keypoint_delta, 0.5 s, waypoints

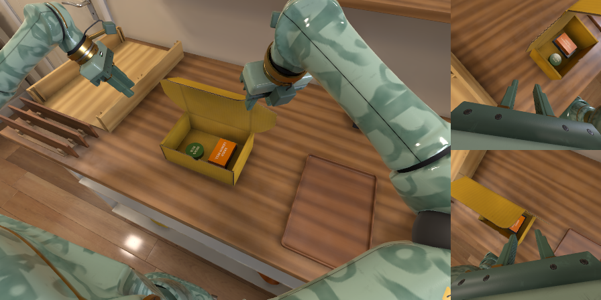R 64 337 366, -17 91 37, 95 5 32, 37. L -282 417 519, 46 89 7, 21 -3 -98, 32. Base. Camera 605, -2 81 58, 100 3 0

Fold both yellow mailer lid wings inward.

R603558524453484462410470529 L519490557498486447561472453 B500500500
